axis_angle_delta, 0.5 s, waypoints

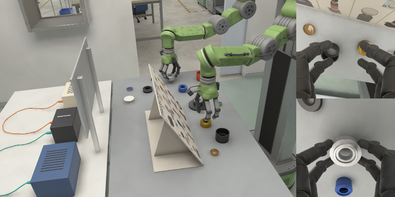R 553 -179 893, 0 -1 -100, -95 -30 0, 41, tips 19 -28 146, 18 29 146, -18 29 146, -18 -29 146. L 570 353 972, 0 0 -100, 5 -100 0, 48, tips 18 32 147, 18 -32 146, -18 -32 146, -18 32 146. Base. Camera 983 1182 1625, -17 -83 -53, -96 25 -8

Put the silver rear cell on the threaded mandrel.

right position: -2.3 11.9 4.0; rotation: 0.00 0.01 1.00 39.8; gripper: 2.6; thumb: -0.1 1.0 -0.3; index: 0.0 -1.6 -0.4; middle: 0.0 -1.6 -0.4; ring: 0.0 1.6 -0.4
left position: 0.0 0.0 0.0; rotation: 0.00 -1.00 0.01 0.1; thumb: 0.0 0.0 0.0; index: 0.0 0.0 0.0; middle: 0.0 0.0 0.0; ring: 0.0 0.0 0.0
base: 0.0 0.0 0.0
